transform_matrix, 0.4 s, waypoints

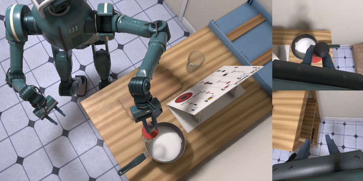R 493 -39 90, 39 48 -78, 77 -64 -1, 45. L 601 402 341, 57 23 -79, 35 -94 -2, 24. Base. Camera 793 324 1331, -33 2 -94, 3 100 1
right matrix: 0.506 0.767 0.393 0.493 0.595 -0.641 0.485 -0.039 0.624 -0.011 -0.781 0.090; gripper: 0.045
left matrix: 0.743 0.353 0.568 0.601 0.271 -0.935 0.228 0.402 0.612 -0.015 -0.791 0.341; gripper: 0.024
base: 0.000 0.000 0.000

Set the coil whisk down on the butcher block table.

right matrix: 0.497 0.771 0.399 0.493 0.591 -0.637 0.495 -0.039 0.635 -0.010 -0.772 0.090
left matrix: 0.764 0.278 0.582 0.585 0.214 -0.961 0.177 0.330 0.609 -0.010 -0.793 0.301; gripper: 0.001
base: 0.000 0.000 0.001
